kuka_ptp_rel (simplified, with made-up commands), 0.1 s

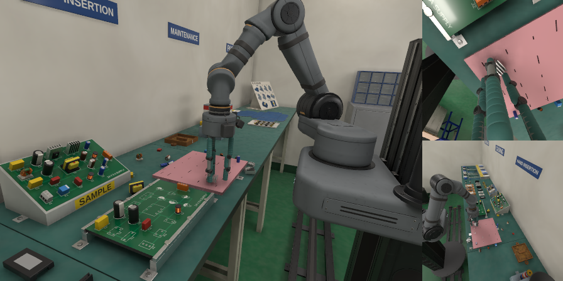R joints 65 -95 25 121 -11 40 -83, 395 12 33, 0 -1 -100, 97 24 0, 45. Torso joints 661. Base. Camera 152 669 353, 36 -89 -28, -92 -39 5

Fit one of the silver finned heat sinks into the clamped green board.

PTP_REL {A1 -0.04, A2 0.04, A3 0.04, A4 -0.07, A5 -0.01, A6 0.03, A7 0.00}
GRIP(57.4)
